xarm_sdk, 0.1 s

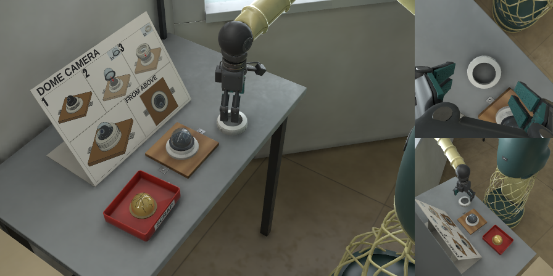R 668 36 75, 1 0 -100, -36 93 0, 112. Camera 191 935 1017, 37 -58 -73, -85 -52 -1
arm.set_servo_cartesian([668.2, 36.4, 74.6, 179.9, 0.4, -158.8])
arm.set_gripper_position(847)

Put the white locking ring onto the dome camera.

arm.set_servo_cartesian([667.1, 36.4, 62.4, 180.1, -0.1, -157.0])
arm.set_gripper_position(850)
